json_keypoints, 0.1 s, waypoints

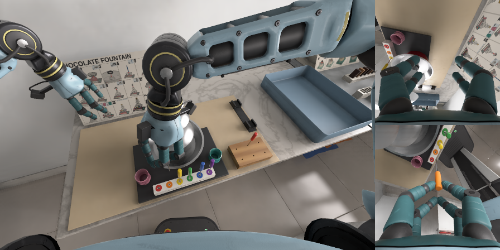R 277 59 306, -23 20 -95, -72 -69 3, 7, tips 18 -10 130, 19 14 130, -19 5 131, -19 -6 131. L 483 281 279, 11 -23 -97, 91 42 0, 65, tips 18 40 131, 19 -41 131, -19 -40 131, -19 40 131. Base. Head -3 54. Camera 126 -1 638, 59 -3 -81, -5 -100 0
{"right": {"points": [304.4, 35.1, 420.0, 286.3, 68.2, 305.3, 266.7, 49.3, 306.2], "thumb": [18.4, -9.9, 130.1], "index": [18.6, 13.6, 130.3], "middle": [-18.6, 5.0, 130.6], "ring": [-18.6, -5.6, 130.6]}, "left": {"points": [470.1, 308.8, 394.8, 521.3, 298.5, 278.8, 444.5, 262.9, 278.9], "thumb": [18.3, 40.2, 131.1], "index": [18.6, -40.6, 131.2], "middle": [-18.6, -39.6, 130.9], "ring": [-18.6, 39.5, 130.7]}, "base": [0.0, 0.0, 0.000], "head": [-0.047, 0.941]}

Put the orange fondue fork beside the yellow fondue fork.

{"right": {"points": [298.6, 48.1, 352.8, 277.7, 82.9, 239.4, 263.4, 68.9, 239.5], "thumb": [18.4, 0.1, 125.6], "index": [18.6, -4.4, 121.9], "middle": [-18.6, -13.3, 120.3], "ring": [-18.6, 12.8, 120.1]}, "left": {"points": [470.3, 308.3, 394.9, 521.9, 298.2, 278.8, 444.4, 262.3, 278.9], "thumb": [18.3, 40.0, 131.1], "index": [18.6, -40.7, 131.3], "middle": [-18.6, -39.8, 130.9], "ring": [-18.6, 39.7, 130.7]}, "base": [0.1, 0.0, 0.000], "head": [-0.049, 0.941]}
